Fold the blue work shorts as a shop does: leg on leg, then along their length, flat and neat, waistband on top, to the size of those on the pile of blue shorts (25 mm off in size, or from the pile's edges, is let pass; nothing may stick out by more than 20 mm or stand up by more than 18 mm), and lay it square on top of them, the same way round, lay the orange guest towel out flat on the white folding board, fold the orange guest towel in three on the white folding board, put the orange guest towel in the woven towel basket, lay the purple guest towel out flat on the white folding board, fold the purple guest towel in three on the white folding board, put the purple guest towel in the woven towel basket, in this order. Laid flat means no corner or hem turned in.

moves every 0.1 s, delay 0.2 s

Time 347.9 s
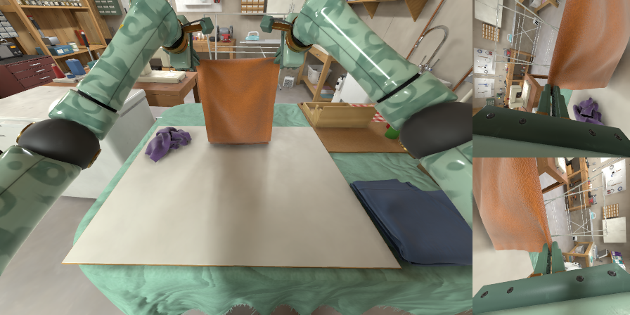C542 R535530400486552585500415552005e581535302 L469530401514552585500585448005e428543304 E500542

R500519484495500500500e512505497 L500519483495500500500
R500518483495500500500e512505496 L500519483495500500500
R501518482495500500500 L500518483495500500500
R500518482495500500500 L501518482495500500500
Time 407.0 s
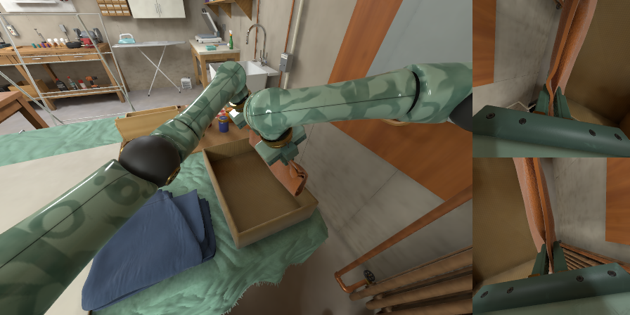C542 R540582337543585530578448534010e583518299 L523581375548586520421552466010e465548301 E500542

R502518500 L503518500
R502518500 L502518500
R502517500 L502517500501501499500
R502516500501500500500 L502516500
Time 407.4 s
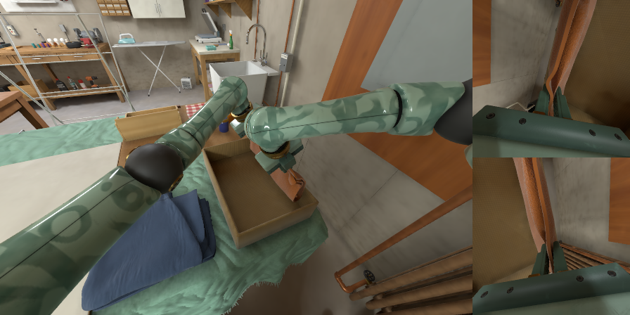C542 R541589338544585530578448534010e583524300 L524589376548586520421552466010e465551300 E500542

R501515499e501514502 L501515500
R501512499 L501512499
R500510499 L501510499
R498509499500501501500 L498508499500500501500
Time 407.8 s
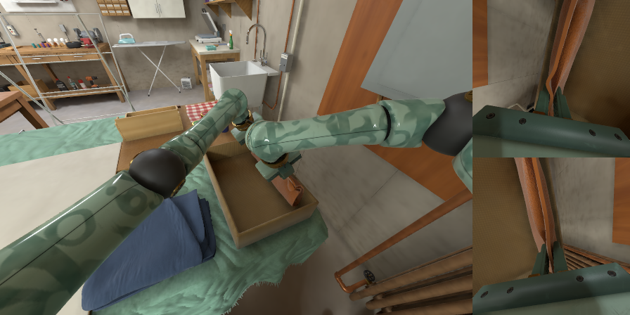C542 R541597338544585530578447534010e584530301 L525596376549585521422553467010e466554300 E500542

R495507497499501502500 L494507497499500502500
R491505495499500503500 L491506496499500503500
R488505494499500504500 L489506495499500504500
R487506494499501504500 L487506494498500504500
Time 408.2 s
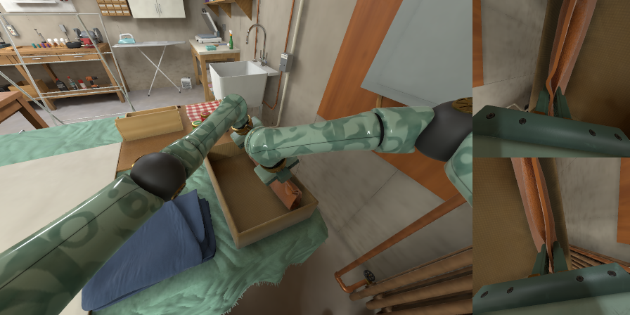C542 R540602337542586529579449534010e583533301 L524601375546586520421551466010e466556299 E500542

R488506494499501504500 L487506493498501504500
R489506494498500504500 L488506494498501504500
R489506495498500505500 L489506495498500505500
R490507495498500506500 L490506495498500505500
